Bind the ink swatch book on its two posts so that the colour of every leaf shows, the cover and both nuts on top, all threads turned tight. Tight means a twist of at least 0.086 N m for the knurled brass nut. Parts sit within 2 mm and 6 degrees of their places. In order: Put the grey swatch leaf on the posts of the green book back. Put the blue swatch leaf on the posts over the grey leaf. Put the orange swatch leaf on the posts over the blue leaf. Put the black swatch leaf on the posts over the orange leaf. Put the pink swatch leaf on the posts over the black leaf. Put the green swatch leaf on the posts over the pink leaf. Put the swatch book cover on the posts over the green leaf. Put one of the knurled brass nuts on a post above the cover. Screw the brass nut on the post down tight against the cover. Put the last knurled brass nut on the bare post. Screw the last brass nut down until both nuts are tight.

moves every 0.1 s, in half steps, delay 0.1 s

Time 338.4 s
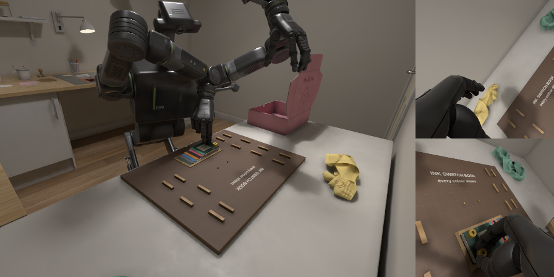C525 R504574422501600501468501405006t514536624i524556625m506559625r489543556l478542551e452500402 L555509412500600500453500588096t515512623i521394624m504394625r487393622l472396602e576499495

R497500500500612503500e544520523
R497498500500590503500e528438570
R497498500500566500500e521412592
R499496498499538498500e512442566
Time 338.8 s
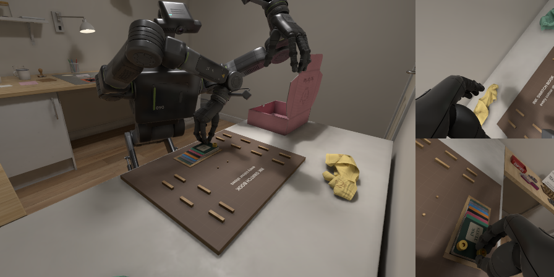C525 R504575421500600500416500446006t515536624i524556625m506558625r489543556l478542551e459494414 L555508413500600500453500588096t515512623i521394624m504394625r487393622l472396602e576498495

hold
hold
hold
hold
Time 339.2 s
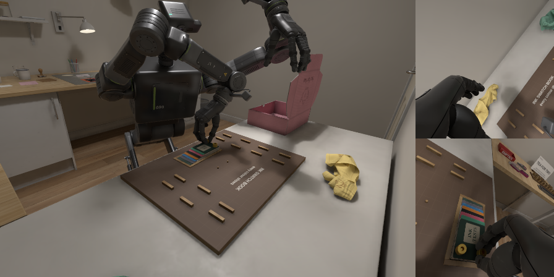C525 R504575421500600500413500451006t515536624i524556625m506558625r489543556l478542551e460491417 L555509412500600500453500588096t515512623i521394624m504394625r487393622l472396602e576499495

R496496501499498498500t502511497i498495499m500494498
R496496501500492500500t501504499i499498499m500498499e497506490
R496498501500474500500t500499500i500501500m500501500e492516475
R496500501500452500500t500499500e488526461
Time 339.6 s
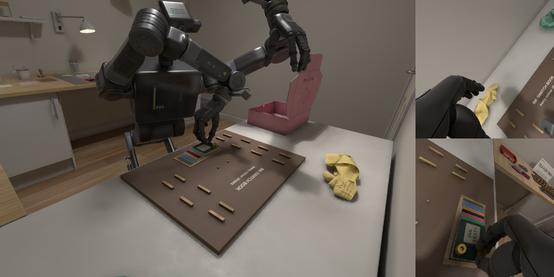C525 R504575421500600500417500444009t515535624i524557625m506559625r489543556l478542551e459493415 L555509413500600500453500588096t515512623i521394624m504394625r487393622l472396602e576499495

R496498501500422500500t500499500i500502500m500502500e477550433
R496498501500396500500t500499500i500502500m500503500e469576414
R497498500502384499500t500498500i500503500m500503500e455566420
R499498498500384497500t500498499e443514451
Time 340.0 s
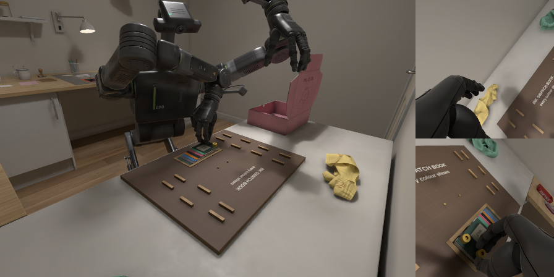C525 R504575421500600501472501404014t515532625i524559625m506562625r489543556l478542551e452504399 L555509412500600500453500588096t515512623i521394624m504394625r487393622l472396602e576499495

R498496501499382498500t500498499
R498496504499380498500
R498498501500384500500
R497498500500384500500i500502500r500498503l501498504
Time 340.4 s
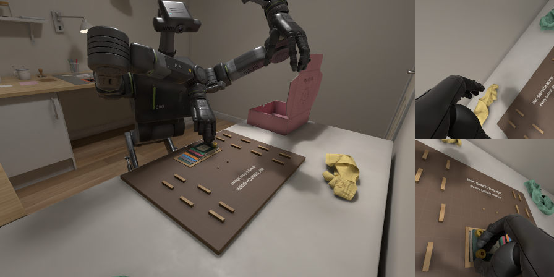C525 R504574421499600501555501417017t515530624i524561625m506563625r489543556l478542551e434506389 L555509413500600500453500588096t515512623i521394624m504394625r487393622l472396602e576498495

R497498500500390500500t500500501r500498506l500499503
R497500500502394499500i500502500m500501500r500499504l501498506
R497498500502402499500r500500502l500499503e422538477
R499498498502412499500r500500502l500500503
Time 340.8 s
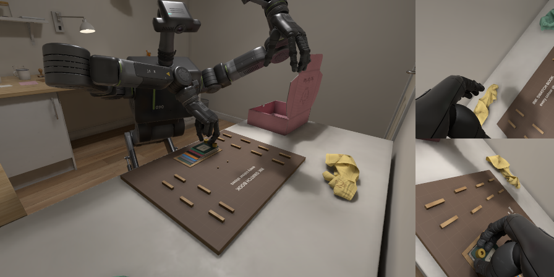C525 R503575421499600500598501479018t515530625i524563625m506563625r490541561l478540556e415514381 L555509412500600500453500588096t515512623i521394624m504394625r487393622l472396602e576499495

R502498499502418499500l500500502
R500496500502418499500r500500502
R498496501502418499500r500500502e502566487
R500498500500416500500r500500502l501500501e521602485
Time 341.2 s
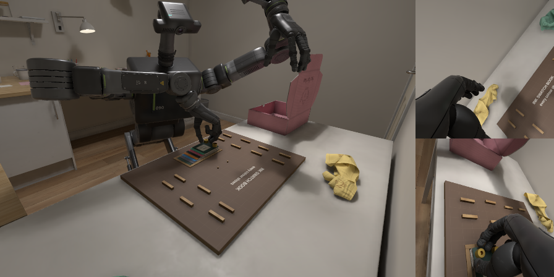C525 R504574421499600500592501538018t515530625i524563625m506564625r490541563l478539558e411524379 L555509413500600500453500588096t515512623i521394624m504394625r487393622l472396602e576499495

R499500498500408500500r500500502l501500501e549616493
R499502498500396500500
R498498501499386498500r500499501
R500496503499382498500
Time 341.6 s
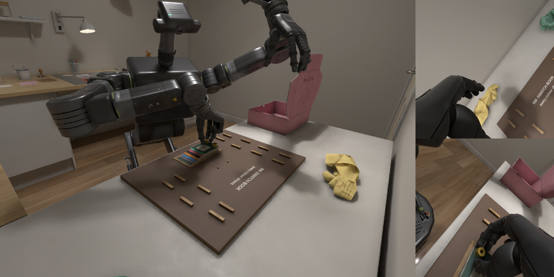C525 R504574421499600500542501591019t515530625i524563625m506564625r490541565l479539559e424541379 L555509412500600500453500588096t515512623i521394624m504394625r487393622l472396602e576499495

R500498503500382500500e600496528
R498500501498382501500e598472535
R498498501497380500500e592434540
R498498501497382500500e583412545
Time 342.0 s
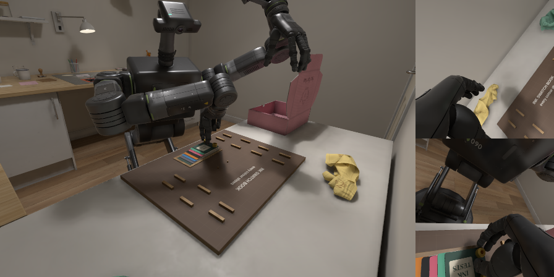C525 R504574421500600500458500591019t515530625i524563625m506564625r490540566l479539559e444536386 L555509412500600500453500588096t515512623i521394624m504394625r487393622l472396602e576499495

R497496500497402500500e563414543
R497496500500424500500e545438538
R499498498500458500500
R497500500500484500500
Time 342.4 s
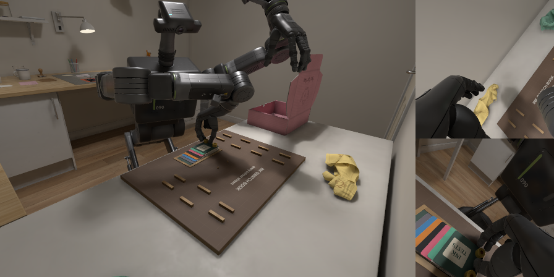C525 R504574421500600500416500554019t515530625i524563625m506564625r490540566l479539559e453523393 L555508413500600500453500588096t515512623i521394624m504394625r487393622l472396602e576499495

hold
hold
hold
hold
R497496500t500505500i500496500m500496500
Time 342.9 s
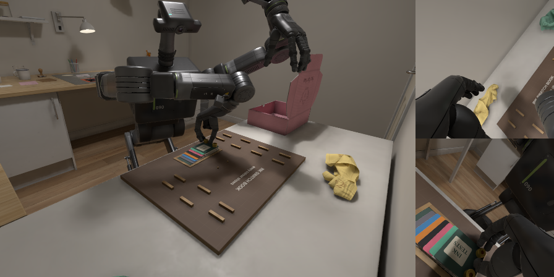C525 R504574421500600500415500553019t515530625i524563625m506564625r490540566l479539559e454523393 L555509412500600500453500588096t515512623i521394624m504394625r487393622l472396602e576499495

R499498498499502498500t500506500m500495500
R499498498499504498500t500506500i500495500m500495500
R497498500500506500500t500505500i500495500m500499500
R497498500500512500500t500500499i499495500
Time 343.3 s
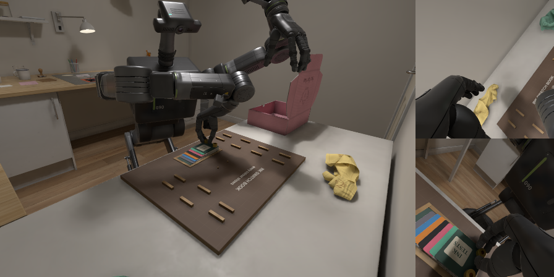C525 R504574421500600500417501555010t515535625i524558626m506560626r490540566l479539559e453523393 L555509413500600500453500588096t515512623i521394624m504394625r487393622l472396602e576499495

R497498500500522500500t500500499e489498493
R497498500500544500500t501508498i499498499m500495498
R497498500500568500500t501514496i499496498m500493497r500500497l500500498e458500475
R496498501500590500500t501512497l501500497
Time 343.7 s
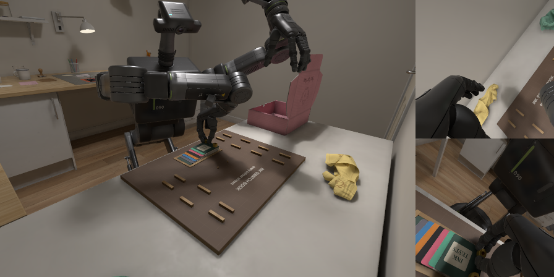C525 R504574421500600499438500578007t515536624i524556625m507560626r490540565l479539559e448523389 L555509412500600500453500588096t515512623i521394624m504394625r487393622l472396602e576499495

R497498503500604500500t501512496m499492497r500500497e421488465
R497498503500612500500i499496498r500500497l501501498
R497498503499614498500l501500498e400480472
R498498501500612497500t500512496r500500497l500500498e405466484
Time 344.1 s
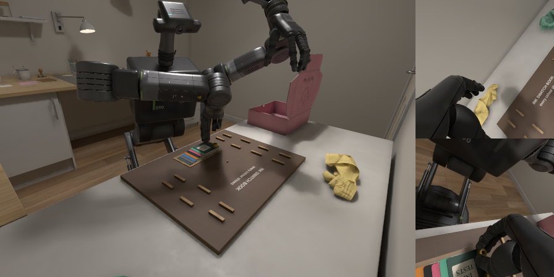C525 R503574421499600499512501599006t516537624i524556625m506560626r490540561l479540555e429520383 L555509412500600500453500588096t515512623i521394624m504394625r487393622l472396602e576499495

R498498501500614497500r500501497l500500498
R498498501502608499500t500513496m500491496l500500498e429428513
R500498500502606499500t500515495i499494498m500490496r500501497l500501498
R501498502499596498500r500501498l500501498e484372564
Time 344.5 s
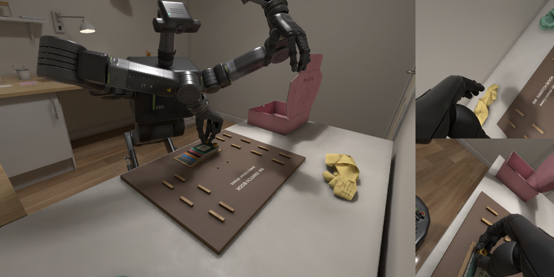C525 R503574421499600500580501560006t516537624i524556625m506560626r490541558l478540553e414504385 L555508413500600500453500588096t515512623i521394624m504394625r487393622l472396602e576498495

R503498503499586498500t500513496i499495499
R501498502500578500500t499511496i499497499m500491496r500501499l500501499e553344639
R500496500502556499500r500501499
R499496498499534498500t500513496
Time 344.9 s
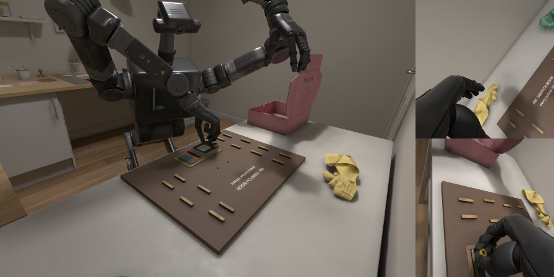C525 R503574422499600500599501510006t515537624i524555625m507560625r490542556l478542551e421475410 L555508413500600500453500588096t515512623i521394624m504394625r487393622l472396602e576499495

R500498497500522500500t500511497i499498500m499492497r500501499e529466559
R499498498500520500500e523478546
R497500500500518500500t499513496i499497499e515488527
R497500500500518500500t499514495i499495498m499491496e506496510
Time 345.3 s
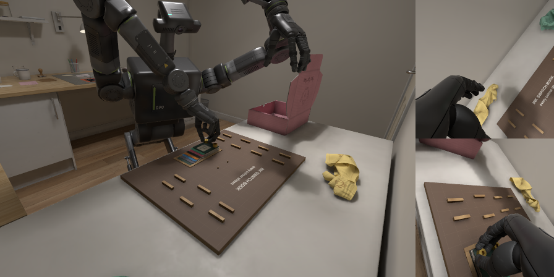C525 R503574422499600501600501495006t516537625i524556625m506560626r490543556l478542551e426469420 L555509412500600500453500588096t515512623i521394624m504394625r487393622l472396602e576499495

R499498498500518500500t499515494m500490495e497504490
R499498498499518498500e491512474
R499498498499518498500
R499498498499520498500
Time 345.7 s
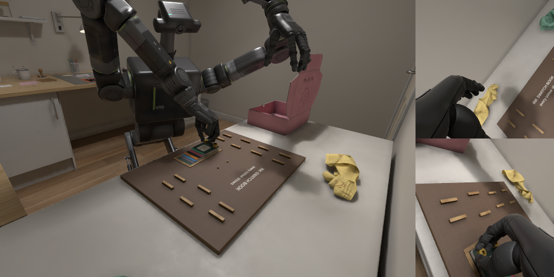C525 R503574422499600501598501482006t516537624i524555625m507560626r490543556l478542551e425470417 L555509412500600500453500588096t515512623i521394624m504394625r487393622l472396602e576499495

R499498498500520500500
R499498498500518500500
R499498498498534501500
R500498500498570501500e524522479
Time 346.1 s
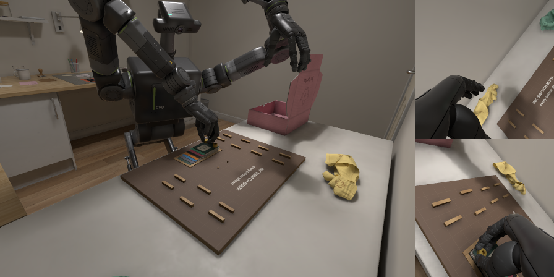C525 R503574422499600501594501465006t516537624i524555625m507560625r490543556l478542551e425471416 L555509413500600500453500588096t515512623i521394624m504394625r487393622l472396602e576499495

R502498499499598498500e544540462
R500498497499610498500e564552461
R499498498500614500500e581564465
R499498498500616500500e587582463
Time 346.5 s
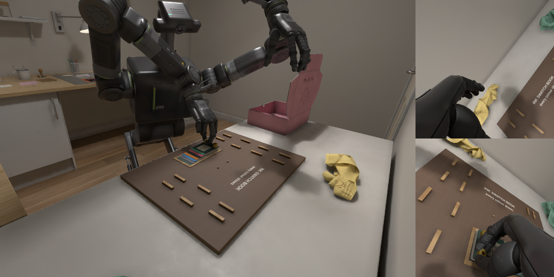C525 R504574422501600501543501410006t515536624i524555625m507560625r490543556l478542551e437481409 L555509413500600500453500588096t515512623i521394624m504394625r487393622l472396602e576499495

R499498498500614500500e584594463
R497498500501612502500e575608462
R496498498501614502500e567604474
R496500498500616503500
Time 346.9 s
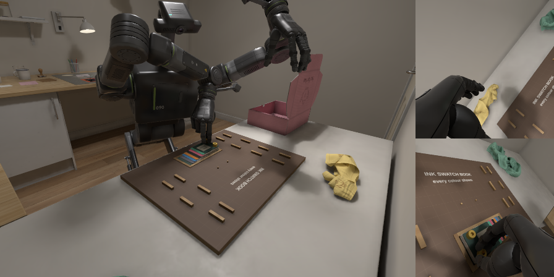C525 R504574421501600501461501408006t515536624i524554625m507560625r490543556l478542551e453502402 L555509412500600500453500588096t515512623i521394624m504394625r487393622l472396602e576499495

R496500501500604503500e539490540
R496498501500584503500i499498499e526418586
R497496500499558498500e517414591
R497496500500532497500
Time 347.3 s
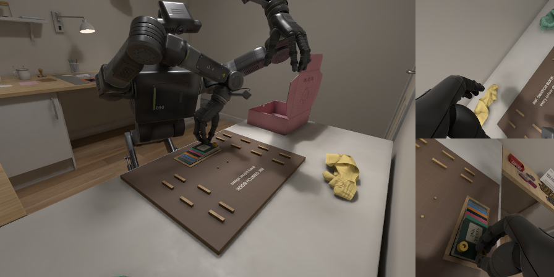C525 R504574421500600499415499448006t515537624i524555625m507560625r490543556l478542551e459492415 L555508413500600500453500588096t515512623i521394624m504394625r487393622l472396602e576498495

R499498498t500514495e503492513
Rt500510497i500499500m499491497
Rt500511497
hold
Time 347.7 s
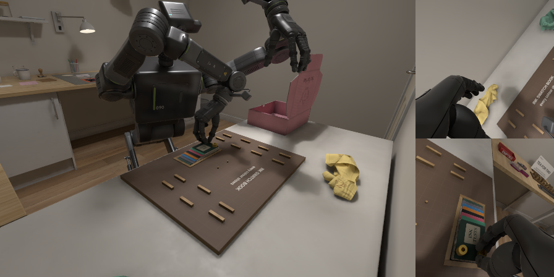C525 R504574421500600500413500451006t515536624i524555625m507560626r490543556l478542551e460491417 L555509412500600500453500588096t515512623i521394624m504394625r487393622l472396602e576499495

Rt500507498i500499500m499495498
R497498503500496500500t500501499i500500499m500499499
R497498503500488500500t500499500i500501500m500501500e498512486
R496498501500468500500t500499500i500502500m501502500e491518471
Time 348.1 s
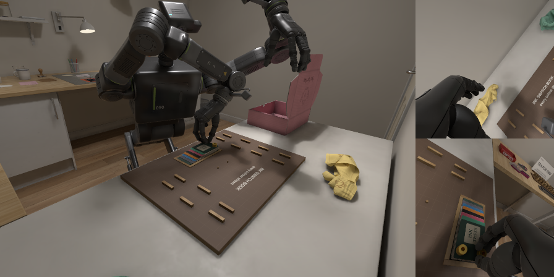C525 R504574421500600500415500448008t515535624i524556625m507561626r490543556l478542551e459492416 L555509412500600500453500588096t515512623i521394624m504394625r487393622l472396602e576499495

R494500500500444500500t500498500i500502500m500502500e484530453
R494498502500416500500t499498500i500503500m500503500e474548433
R497498503500398500500t499497499i500504500e467570418
R499498498500390497500t499497499e455554428
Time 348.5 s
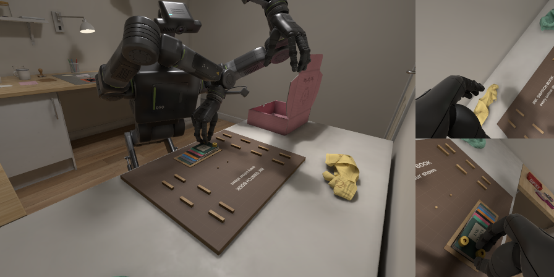C525 R504574421500600501456501410014t515532625i524559625m507564626r490543556l478542551e454501403 L555509413500600500453500588096t515512623i521394624m504394625r487393622l472396602e576499495

R499498498500390497500i500503500r500498502l500499501e441510453
R498496501499390498500t500499500i500502500r500497503l500500503
R497496503499388498500e419518448
R497500503500388500500i500501500m500500499r500500505l500500503
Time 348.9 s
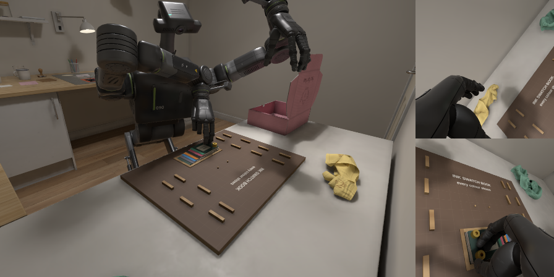C525 R504574421500600501535501406019t514530624i524562625m507564626r490540558l478541553e440504392 L555508413500600500453500588096t515512623i521394624m504394625r487393622l472396602e576499495

R497500500500388500500r500500504l500500503e396536446
R497498500500390500500i500501500l501498504
R497496500500394500500r500500502e405542465
R499498498502404499500r500500502l500500501
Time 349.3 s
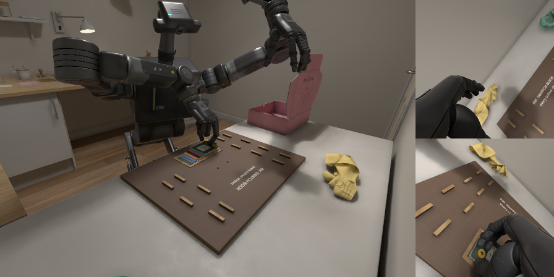C525 R503574422499600500592501461019t514530624i524563625m507564625r490540563l478540558e419512383 L555509412500600500453500588096t515512623i521394624m504394625r487393622l472396602e576499495

R499498498502410499500r500500502l500500501e442534484
R499498498502416499500r500500502
R502496499502420499500r500500502l501499502
R500498500502420499500e503574485
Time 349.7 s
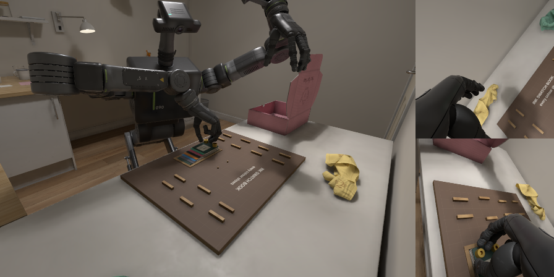C525 R503574421499600500597501523019t514530624i524563625m507564625r490540565l478540559e411519380 L555509412500600500453500588096t515512623i521394624m504394625r487393622l472396602e576499495

R500498500500414500500e523610483
R497500500500406500500e546616492
R497500500500398500500
R498500501500392500500
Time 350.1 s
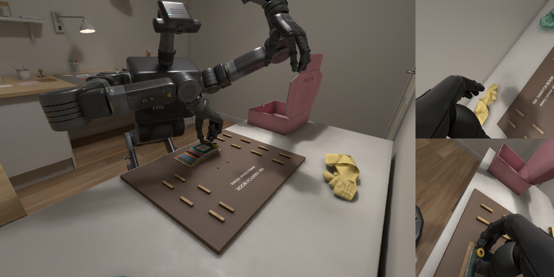C525 R503574421499600500562501579019t514530624i524563625m507564625r490540566l479539560e419540378 L555509412500600500453500588096t515512623i521394624m504394625r487393622l472396602e576499495

R500498503499388498500
R500498503499386498500e597498525
R500498500500388500500e594476530
R500498500498388501500e591456536
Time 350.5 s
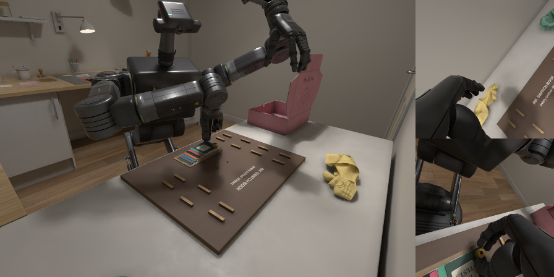C525 R504574421500600500484500599019t514530624i524563625m507564625r490540566l479539560e438540383 L555509412500600500453500588096t515512623i521394624m504394625r487393622l472396602e576499495

R498498501497402500500e572440536
R498496501497422500500e551432533
R497496500499450498500e531448524
R497500500500480500500
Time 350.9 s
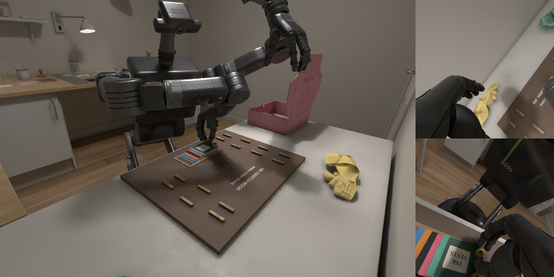C525 R504574421500600500433500574019t514530624i524563625m507564625r490540566l479539560e449528389 L555509413500600500453500588096t515512623i521394624m504394625r487393622l472396602e576499495

hold
hold
hold
hold
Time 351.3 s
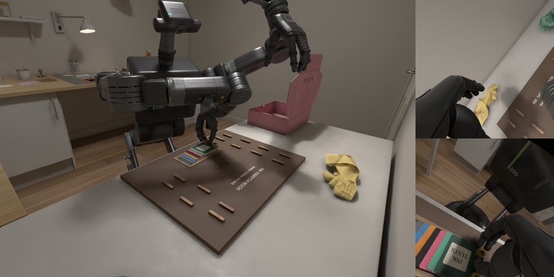C525 R504574421500600500432500573019t514530624i524563625m507564625r490540566l479539560e450528390 L555509412500600500453500588096t515512623i521394624m504394625r487393622l472396602e576499495

R496496501t501503500i500498500m500497500
R494498500t501504500i500496500m500496500
R496498498m500496500
R497498500500502500500t500504500i500496500m500496500
Ri500496500m500498500
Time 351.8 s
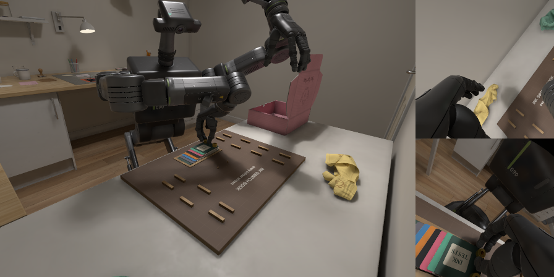C525 R504574421500600500432500573012t515533624i524560625m507561625r490540566l479539560e449528389 L555509412500600500453500588096t515512623i521394624m504394625r487393622l472396602e576499495

R497498500500508500500t500501500i500496500m500501500
R497498500500532500500t500499500i499495500
R497498500499560498500t500505499i499499500m499496499e456498477
R494498500499574498500t501512496i498496498m499492497r500501498l500500498
